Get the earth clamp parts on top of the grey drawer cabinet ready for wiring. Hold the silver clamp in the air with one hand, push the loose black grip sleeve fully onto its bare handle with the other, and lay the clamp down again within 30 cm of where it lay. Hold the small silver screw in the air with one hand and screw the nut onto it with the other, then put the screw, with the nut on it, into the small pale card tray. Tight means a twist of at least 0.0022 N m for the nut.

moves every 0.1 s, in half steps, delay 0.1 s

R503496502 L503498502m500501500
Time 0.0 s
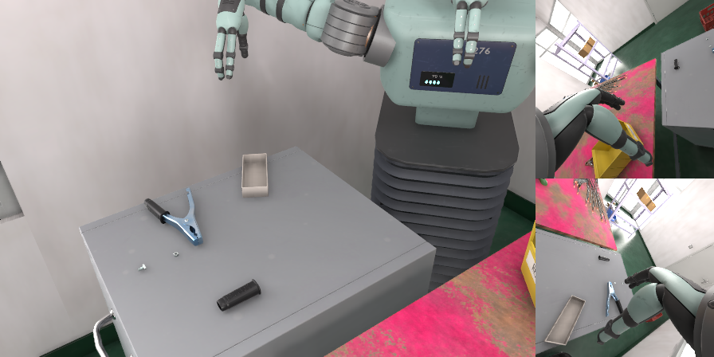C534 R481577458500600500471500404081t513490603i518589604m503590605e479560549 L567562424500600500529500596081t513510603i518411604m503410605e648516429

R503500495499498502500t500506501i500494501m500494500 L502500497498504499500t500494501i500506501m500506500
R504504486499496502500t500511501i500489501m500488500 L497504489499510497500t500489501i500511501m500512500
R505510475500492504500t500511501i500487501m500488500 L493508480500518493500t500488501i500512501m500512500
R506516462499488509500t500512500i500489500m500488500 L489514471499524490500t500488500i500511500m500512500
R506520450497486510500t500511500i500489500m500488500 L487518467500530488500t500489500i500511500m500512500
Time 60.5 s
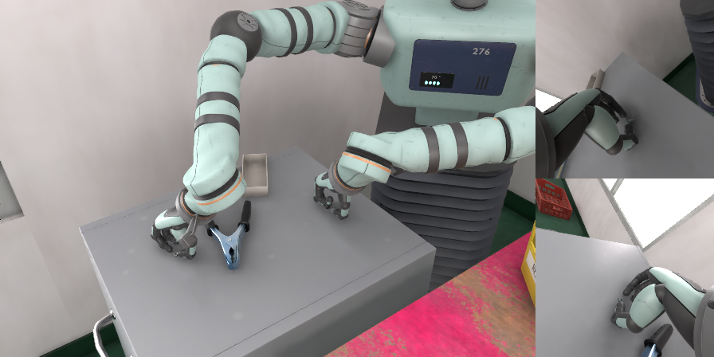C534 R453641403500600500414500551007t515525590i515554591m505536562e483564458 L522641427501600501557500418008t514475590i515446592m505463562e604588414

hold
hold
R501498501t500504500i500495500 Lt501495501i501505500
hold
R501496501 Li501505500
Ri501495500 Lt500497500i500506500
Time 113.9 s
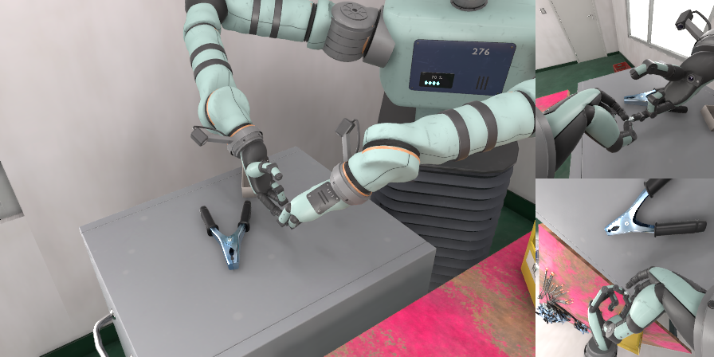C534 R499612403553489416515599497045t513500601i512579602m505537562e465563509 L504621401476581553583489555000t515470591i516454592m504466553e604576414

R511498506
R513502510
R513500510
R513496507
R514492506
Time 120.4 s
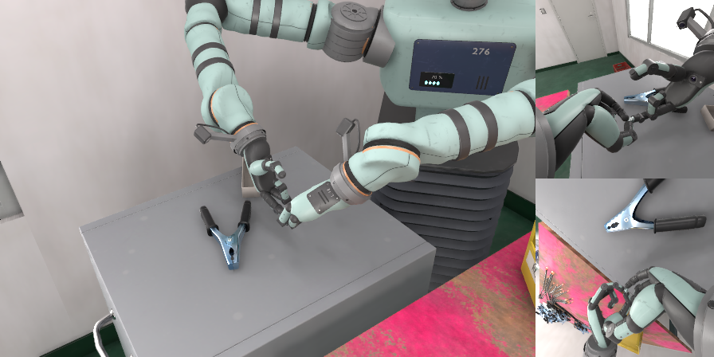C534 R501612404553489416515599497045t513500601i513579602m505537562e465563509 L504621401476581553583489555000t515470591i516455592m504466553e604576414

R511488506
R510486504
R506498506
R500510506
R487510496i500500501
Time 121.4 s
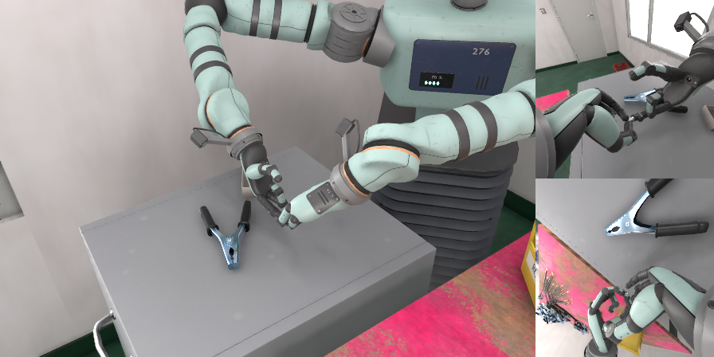C534 R499613403553489416515599497045t513500601i512579602m505537562e465564509 L504621401476581553583489555000t515470591i516455592m504466553e604576414

R501494501
R501488499
R503480497
R507488502
R511498506
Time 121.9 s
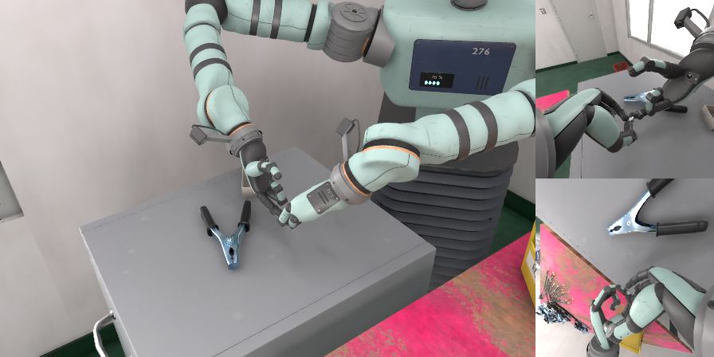C534 R499611403553489416515599497045t513500601i512579602m505537562e465564509 L504621401476581553583489555000t515470591i516455592m504466553e604576414

R511502509
R513500507
R514496509
R514492509
R511486506
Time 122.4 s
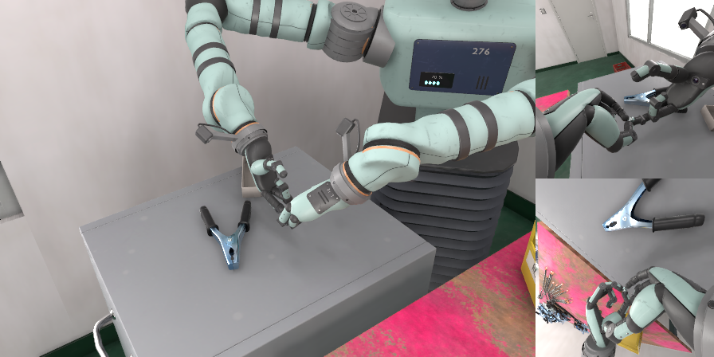C534 R501612404553489416515599497045t513500601i513579602m505537562e465563510 L504621401476581553583489555000t515470591i516455592m504466553e604576414

R510486504i500499499
R506498506
R500510506
R487512496e499502484
R476502484
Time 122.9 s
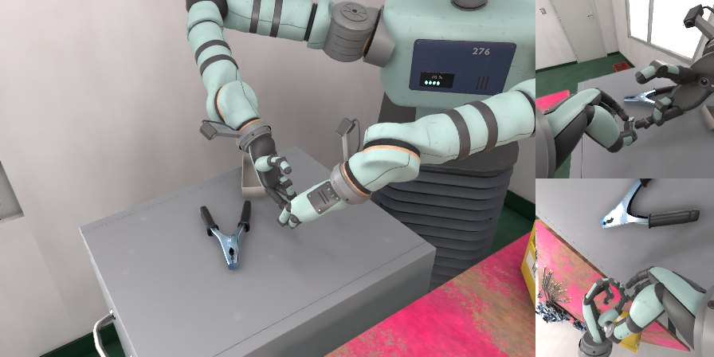C534 R503612406553489416515599497044t513500601i513578601m505537562e465563511 L504621401476581553583489555000t515470591i516455592m504466553e604576414

R485490484
R497484491i500501501
R506488500
R510498507
R513502510
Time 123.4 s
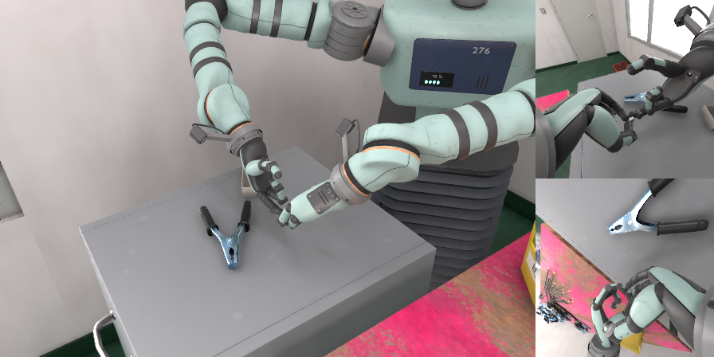C534 R499611403553489416515599497045t513500601i513579602m505537562e465563508 L504621401476581553583489555000t515470591i516455592m504466553e604576414

R514500509
R513496507
R513492507
R513486507
R511486506
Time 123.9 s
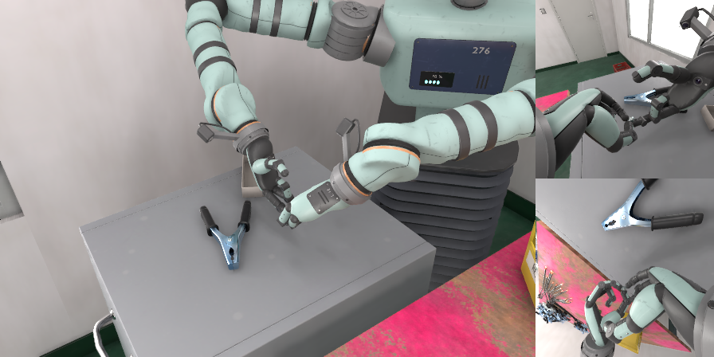C534 R502611405553489416515599497045t513500601i513579602m505537562e465562510 L504621401476581553583489555000t515470591i516455592m504466553e604576414

R506498506
R499510504
R486510494
R478504485
R483500488
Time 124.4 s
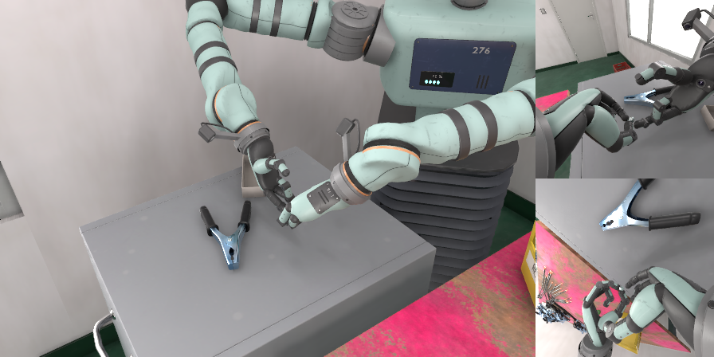C534 R501612405553489416515599497045t513500601i513579602m505537562e465563510 L504621401476581553583489555000t515470591i516455592m504466553e604576414

hold
hold
hold
R498494507500500503500t500504495i500494493
R494492514498498507500t500511490i500489489
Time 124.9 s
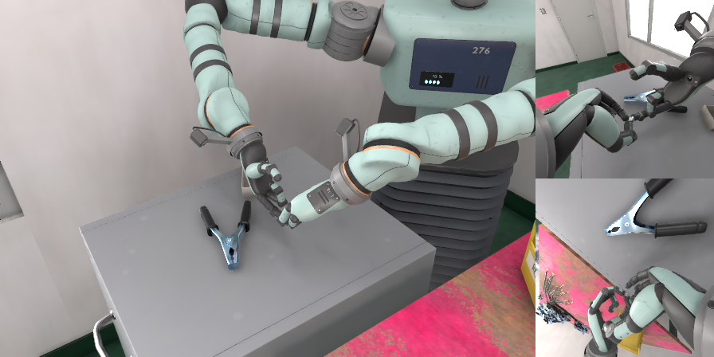C534 R499613403553489416515599497045t513500601i513579602m505537562e465563509 L504621401476581553583489555000t515470591i516455592m504466553e604576414

R497494511494496517500t500512490i500489490
R501498504492496527500t501510494i501490495
R504500501491494531500t501509498i501490499
R506502500491494534500t501512499i501488500
R506502500491494534500i501495500
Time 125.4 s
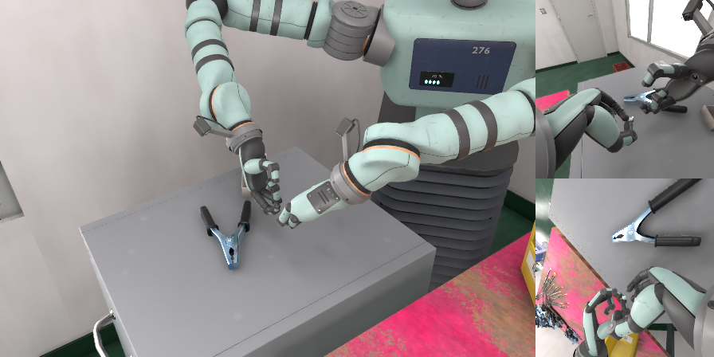C534 R498613405558495418497600492022t513515591i514563591m505537562e465562511 L504621401476581553583489555000t515470591i516455592m504466553e604576414

R507500502491494534500t501506500i501495500
R507500502490494535500t501503500
R508502500490494535500t500495500i501496499
R507502499491494534500t500504497i502488495m500500498
R507502499491494534500t500501500i500499500m500500501
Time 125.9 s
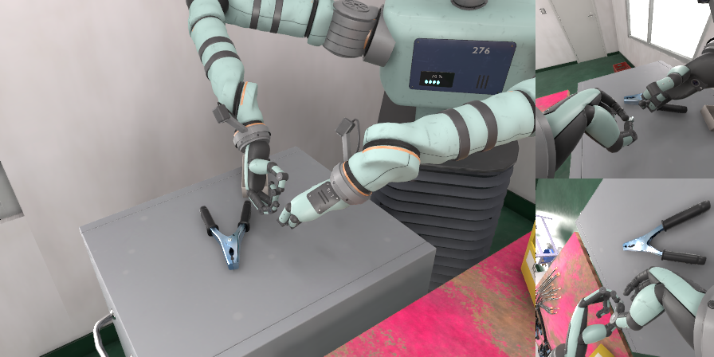C534 R499615405562507422466592481009t515524591i515554591m505537562e466560510 L504621401476581553583489555000t515470591i516455592m504466553e604576414

R507502502490494535500t500503500m500500501
R507500502490492535500
R506500500490492535500
R507502502490494535500
R507502502491494534500
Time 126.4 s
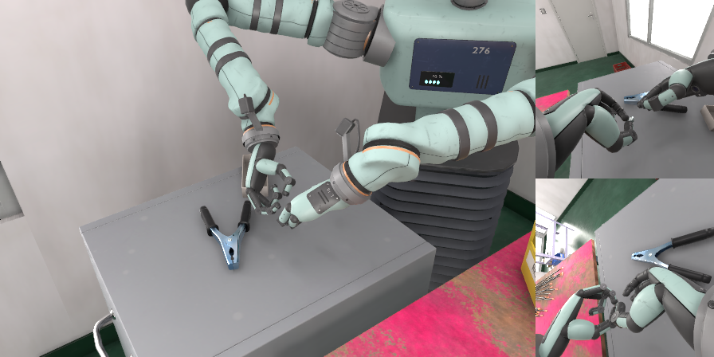C534 R500617405563520425440575471006t514526590i515553591m505537563e466561509 L504621401476581553583489555000t515470591i516455592m504466553e604576414

R506500500491494534500
R506500500491494531500
R508500500493496524500e494526491
R508500500493496521500e490546501
R507502499493496521500e489560503
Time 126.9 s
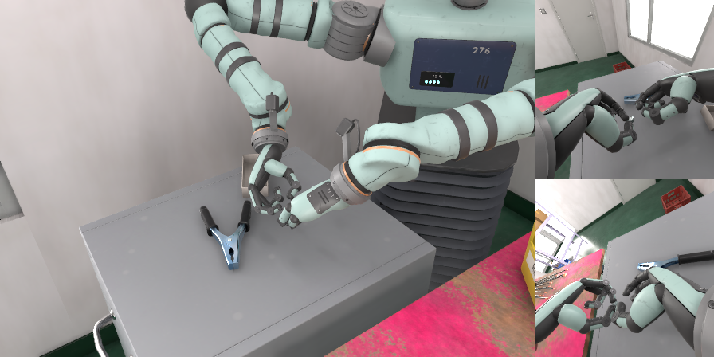C534 R501618404559532426423552462006t514526590i515553591m505537563e465564507 L504621401476581553583489555000t515470591i516455592m504466553e604576414

R509502494494496520500e490578504 Le494506503
R509502492e493572498
R509502492e497550491
R509498494
hold
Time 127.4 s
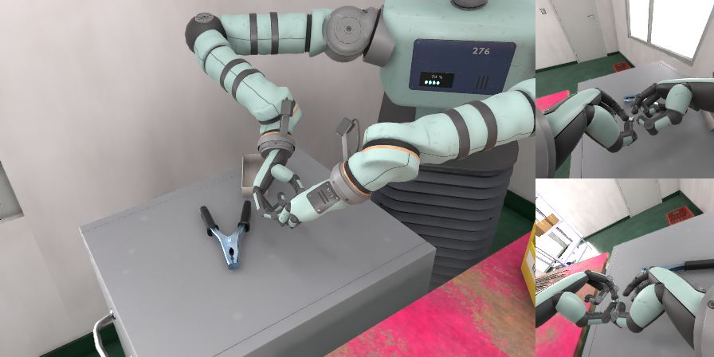C534 R503620403556537426419540458006t514526590i515553591m505537563e463579507 L504621401476581553583489555000t515470591i516455592m504466553e604576414

hold
hold
R504498499
R504500496499498501500
R504498496
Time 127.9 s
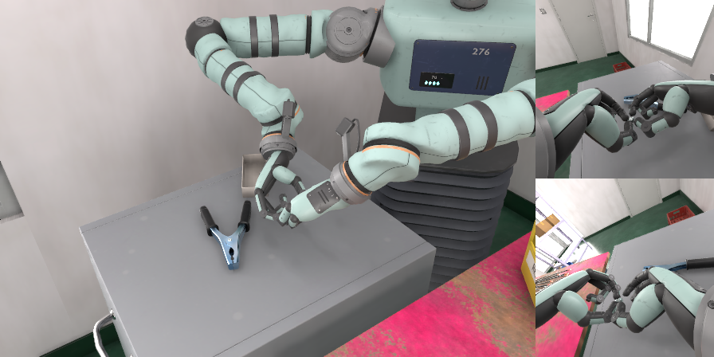C534 R504620402556537426419540458006t514526590i515553591m505537563e463580507 L504621401476581553583489555000t515470591i516455592m504466553e604576414

hold
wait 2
Rt500504500i500495500
hold
Ri500495500
Rt500503500i500495500
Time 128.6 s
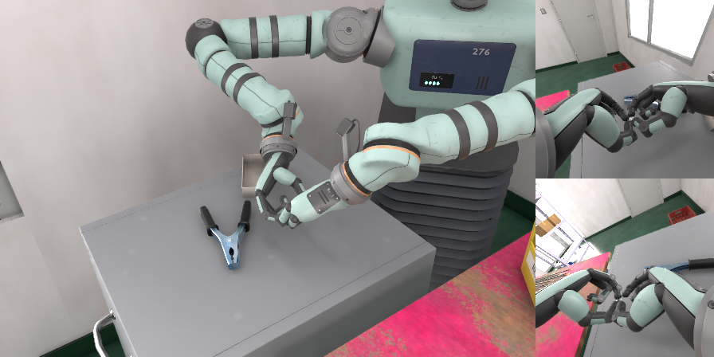C534 R504620401557537426419540457002t514528590i515550592m505537563e463581506 L504621401476581553583489555000t515470591i516455592m504466553e604576414

Ri500495500
Rt500497500i500495500
Rt500500499i500499499m500500499
Rt501503498i501497497m500500498
Rm500500497
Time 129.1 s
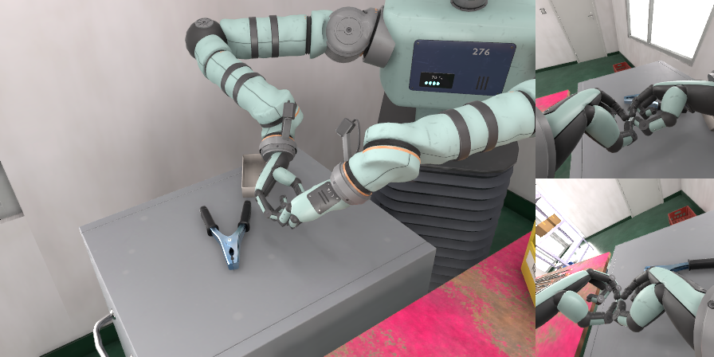C534 R504620402557537426419540457000t514528590i516545592m505536562e463581507 L504621401476581553583489555000t515471591i516455592m504466553e605576413

Rt501504499i501496498
Rt501505499i501495498m500500497
hold
Ri501494497m500500497
R503496500506504494500t500505498
